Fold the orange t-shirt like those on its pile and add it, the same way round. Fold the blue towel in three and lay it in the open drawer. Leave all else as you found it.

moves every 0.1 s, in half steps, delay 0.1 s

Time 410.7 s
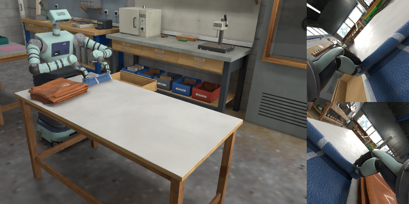C524 R373675764529593476572462442000t515537602i518549605m504545604e279653750 L409675809529593476428537558000t515465603i518452606m507454604e398652904

R481502514494502492500 L481502514493500490500
R482504516494500492500 L481504514493500490500
R480508517493500490500 L480508517494500492500e494512512
R479512516491500492500 L480514517494500492500i498525486e492514513
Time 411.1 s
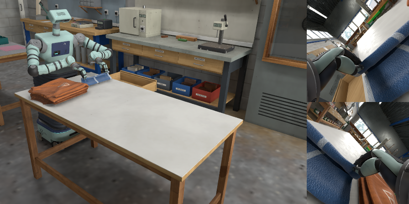C524 R369676767535589472570455444000t515537602i518549605m504545604e276657750 L405676812535589472431545556000t515465603i518452606m507454604e397655908

R480516517492500493500 L479516516494500492500e490518513
R482518516494500492500 L481516514494500492500e490518513
R484518512495500494500i498475487 L485518514494500492500e491518512
R486516511495500494500 L486516511495500494500e492516509
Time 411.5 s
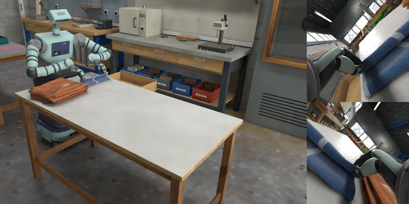C524 R365680770541586468567448447000t515537602i518549605m504545604e272661752 L401680815540586468433552554000t515464603i518452606m507454604e395659911

R489510508496500495500 L489510508496500495500e494510505
R492504506 L492504506
hold
hold
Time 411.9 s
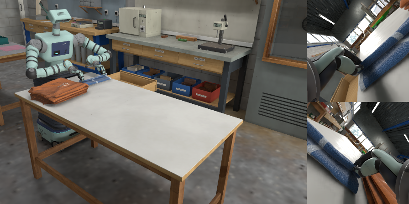C524 R364683771543584466565446448000t514537602i518549606m504545604e270664753 L400682816542584466435555553000t515464603i518452606m507454605e393661913

hold
R497500502499500498500 L497500502499500498500
R495502504498500497500 L495502504498500497500
R494502505496500495500 L494502505496500495500
R492502506496500495500 L492504506496500495500
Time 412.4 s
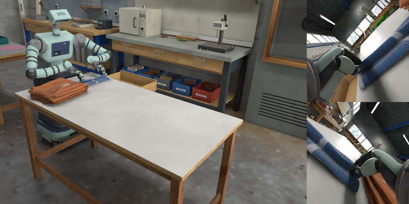C524 R363683772544583465565444448000t514537602i518549606m504545604e270664753 L399683816544583465436556552000t515464603i518452606m507454605e393662914

R492504506498500497500e498500501 L492504506496500495500
R494502505496500498500t504529483 L492502506
R495500504t502522489i499480491m500493497 Lt501477488i498519491m497509496
R495498504500500500500t500505498i499492496m500500499 L497496502t499493498i499507497m497503499
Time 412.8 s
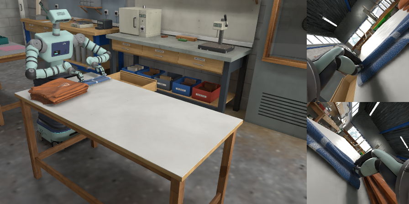C524 R362684773546581463563441450000t514537602i518549606m504546604e269665753 L398684817546581463437559551000t515464603i518452606m507454605e392663915

R497496502504500502500t499492502i500501499m500505501 L497494502501500502500t497506501i499498499m498497500
R498494501505500504500t499491502i501500500m500504501 L497494502502500503500t497506502i499498500m499497500
R498492501504500505500t498486502i501504500m500508501 L498492501504500505500t497511501i500494499m499493499
R497492502504500505500t499491501i501502500m500504500 L498492501504500505500t498508501i500497500m499496500
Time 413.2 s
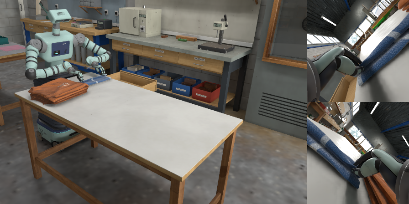C524 R362684773544583465565444448007t513531604i517550605m503550605e269665753 L397684818544582464436557552007t513470604i518450605m504450605e392663915

R497492502504500505500t500492500i500506500m500506500 L498494501504500505500t500508500i500494500m500494500
R498492501504500505500t500499500i500502500m500501500 L498492501505500506500t500502500i500498501m500498501
R498492501505500506500t500496500i500506500m500506500 L498492501506500505500t501505499i500494500m500494500
R497492502506500508500t500499500i500502500m500502500 L497492502506500505500t500501500i500498500m500498500
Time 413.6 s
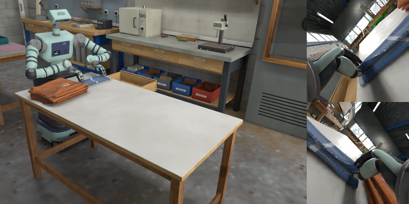C524 R361683773541585468567448447020t513523605i518555605m503555605e269665753 L397683818540585467434552554020t512477605i518445606m504445605e392663914

R498492501506500508500t500494500i500507500m500507500 L497492502507500510500t500506500i500494500m500494500
R498492501507502510500t500498500i500502500m500501500 L498490501507500510500t500502500i500498500m500498500
R498490501509502508500t500493500i500507500m500506500 L498490501507498510500t500507500i500493500m500493500
R498490501509500508500t500498500i500501500m500501500e510488493 L498492501508500511500t500501500i500498500m500499500
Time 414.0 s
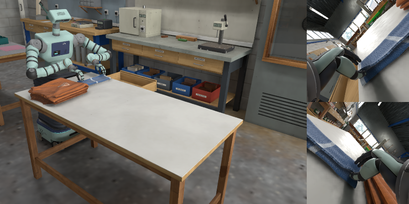C524 R361682773534590472570456444029t513519605i518560605m503560605e271664753 L397682818535589472430545556029t512482604i518440605m503440605e393661913

R497490502507500510500t500493500i500506500m500507500 L498492501509500508500t500506500i500494500m500494500e508486491
R497492502506500508500t500499500i500501500m500502500 L497492502508500507500t500502500i500498500m500499500
R498492501505500506500t500494500i500507500m500507500 L497492502504500505500t500507500i500493500m500493500
Rt500494500i500506500m500506500 L498494501502500503500t500506500i500494500m500494500
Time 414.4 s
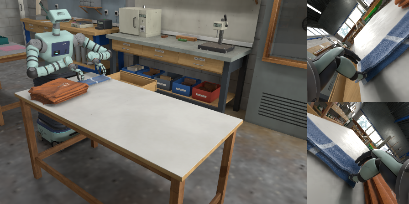C524 R361681774529593477572463442038t512514605i518564605m503565605e272662752 L397681818529593477428537558038t512486604i518435605m503435605e394659912

R498496501501500502500
hold
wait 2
E502500
E516501
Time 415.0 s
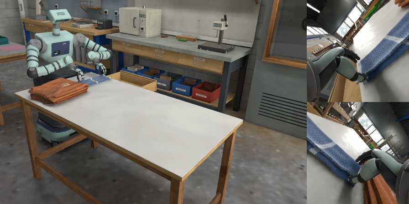C524 R361681774527594478573465441049t512508605i518570605m503571605e273662752 L397681818528593478427536559049t512491605i518429605m503429605e395659911

E543504
E577507
E608510
E630512
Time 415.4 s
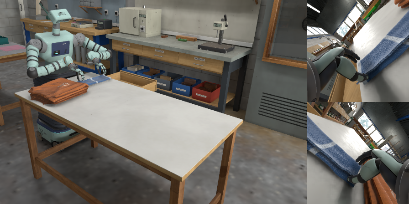C524 R361681774527594478573465441050t512508605i518570605m503571605e273662752 L397681818528593478427536559049t512492605i518429605m503429605e395659911

E641513
E639513
E625511
E598509
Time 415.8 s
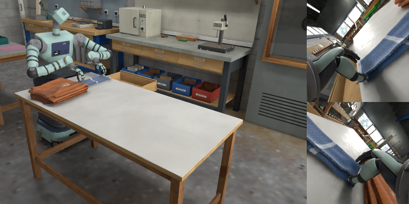C524 R361681774527594478573465441050t512508605i518570605m503571605e273662752 L397681818528593478427536559049t512492605i518429605m503429605e395659911

E563506
hold
hold
hold
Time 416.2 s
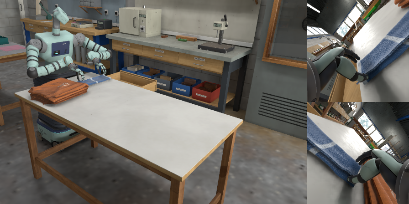C524 R361681774527594478573465441050t512508605i518570605m503571605e273662752 L397681818528593478427536559049t512492605i518429605m503429605e395659911

hold
hold
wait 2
E490500
E467499
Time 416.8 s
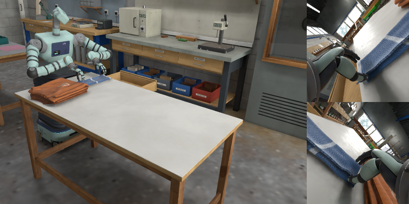C524 R361681774527594478573465441050t512508605i518570605m503571605e273662752 L397681818528593478427536559049t512492605i518429605m503429605e395659911

E435498
E403496
E377495
E361495
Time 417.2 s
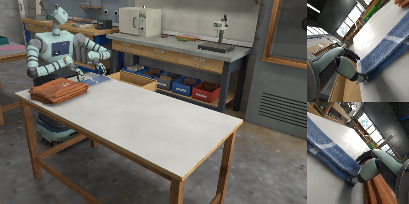C524 R361681774527594478573465441050t512508605i518570605m503571605e273662752 L397681818528593478427536559049t512492605i518429605m503429605e395659911

E356495
E364495
E384496
E413497
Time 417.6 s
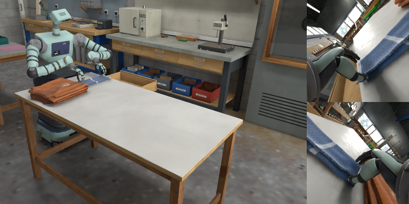C524 R361681774527594478573465441050t512508605i518570605m503571605e273662752 L397681818528593478427536559049t512492605i518429605m503429605e395659911

E448498
hold
hold
hold
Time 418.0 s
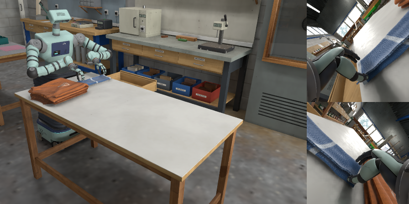C524 R361681774527594478573465441050t512508605i518570605m503571605e273662752 L397681818528593478427536559049t512492605i518429605m503429605e395659911

hold
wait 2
R497498503501500502500t500501500i500499500m500499500 L497498503501500502500t501499500i500501500m500501500
R495500504503500503500t500502500i500498500m500497500 L494500502504500505500t501498500i500502500m500502500
R494502505505500506500t501506500m500499500 L491502502505500506500t501494500
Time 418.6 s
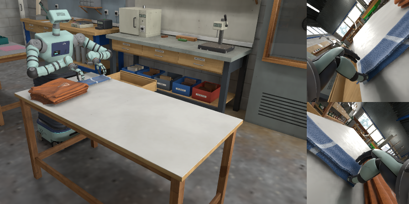C524 R360681774527594478573466441049t512509605i518570605m503570605e273662752 L396681819527594479427534559049t512491604i518430605m503430605e395659911

R489504506506500508500t500503500m500498500 L490502503506500508500t500497500i500502500m500502500
R489504506506500508500t501505500i500497500m500498500 L489504506506500508500t500495500i500503500m500502500
R492504506508500509500t501511498i500492499m500495499 L489504506506500508500t500489498i500508499m500505499
R494506505506500508500t500501500i500499500m500499500 L491506505506500508500t500499500i500501500m500501500
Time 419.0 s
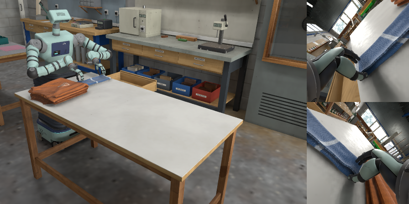C524 R359683775521596483575473440041t513514605i518567605m503568605e273662753 L394683820521596483425527560041t513486605i518433605m503432605e395659910

R495506504505500506500i500499500m500498500 L494506502506500508500t500502500i500501500m500502500
R497506503505500506500i500502500 L497506500505500506500i500498500
R499506498504500505500 L499506498504500505500
R499508498503500503500 L499508498503500503500
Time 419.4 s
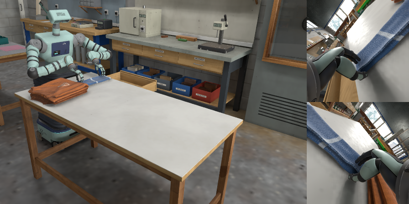C524 R358685776516598487576479439038t513514605i518565605m503565605e273663753 L394685820516598487424521561038t513486604i518435605m503435605e394659909

R500510500503500503500 L500508500503500503500i500501500
R502508499503500503500 L502508499503500503500i500501500
R502506499503500503500i500499500 L502508499503500503500t500499500i500500501
R502504499 L500504500i500500501
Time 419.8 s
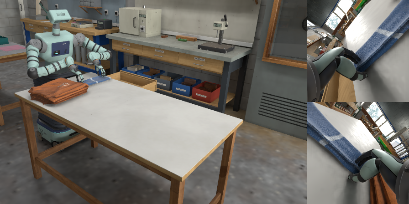C524 R358687775514598489577483438039t513514605i518565605m503565605e273663753 L394687819514598489423517562039t513486604i518435605m503435605e394660909

R500502500 L500502500
hold
L500500500i500500499
hold
Ri500500501
Rt500502500i500498501m500499501 Lt500498500i500501500m500502500
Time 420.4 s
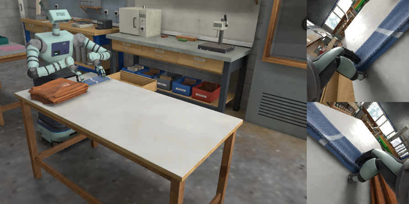C524 R359688775513599489577483438038t513514605i518564605m503564605e273663753 L394688819513599489423517562037t513486604i518436605m503436605e394660909

R500500500t500506499i500497500m500499500 L500500500t500495500i500503500m500501500
R502500499499500498500t501514497i500492498m500496499 L502498499499500498500t501487498i500508499m500504499
R502500499497500497500t502523494i499486496m500492498 L502498499497500497500t502476494i499516497m500508499
R502500499497500497500t502521494i499485496m500492498 L502498499497500497500t502475492i499518496m500509498
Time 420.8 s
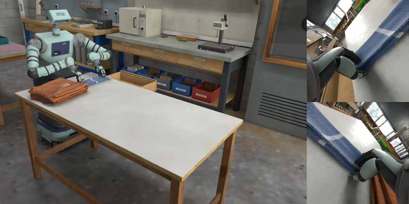C524 R359688775514598489577482438026t513522603i518560605m503562604e273663753 L395688819514598489423518562026t513478604i518440605m504439604e394660909

R502498499497500497500t499494502i500501501m500500501 L502498499497500497500m500508498
R500498500497500497500t499495502i500501501m500501501 L500500500497500497500t500492497m500506499
R502500499496500495500t500505499i500495499m500498500 L500500500496500495500t500496500i500506499
R502500499496500495500t502520493i500487496m500493498 L502500499496500495500m500504500
